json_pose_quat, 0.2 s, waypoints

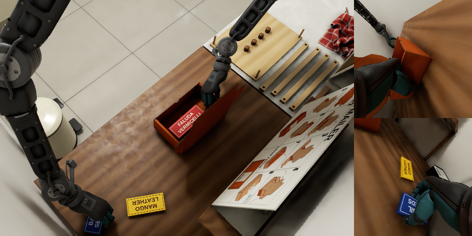R 337 -525 23, 7 -12 -99, 79 62 -2, 53, tips 15 8 124, 21 74 125, 4 78 125, -12 80 122. L 206 34 21, 57 4 -82, -10 99 -2, 3, tips 14 -44 122, 21 -63 124, 4 -62 124, -13 -62 121. Base. Camera 580 -443 1079, -34 27 -90, 53 84 5
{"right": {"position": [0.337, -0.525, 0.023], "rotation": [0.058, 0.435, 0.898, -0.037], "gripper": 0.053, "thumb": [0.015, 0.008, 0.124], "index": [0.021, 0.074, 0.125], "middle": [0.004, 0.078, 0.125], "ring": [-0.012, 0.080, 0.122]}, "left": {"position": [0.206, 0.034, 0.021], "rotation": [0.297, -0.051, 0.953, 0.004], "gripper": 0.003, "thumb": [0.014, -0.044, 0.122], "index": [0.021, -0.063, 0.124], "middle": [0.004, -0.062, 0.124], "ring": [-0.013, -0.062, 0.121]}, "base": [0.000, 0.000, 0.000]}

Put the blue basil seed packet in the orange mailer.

{"right": {"position": [0.336, -0.517, 0.061], "rotation": [0.038, 0.433, 0.897, -0.078], "gripper": 0.038, "thumb": [0.015, 0.026, 0.123], "index": [0.020, 0.063, 0.123], "middle": [0.004, 0.072, 0.124], "ring": [-0.012, 0.078, 0.122]}, "left": {"position": [0.205, 0.034, 0.020], "rotation": [0.299, -0.051, 0.953, 0.005], "gripper": 0.000, "thumb": [0.019, -0.077, 0.102], "index": [0.020, -0.044, 0.117], "middle": [0.004, -0.053, 0.120], "ring": [-0.012, -0.056, 0.119]}}
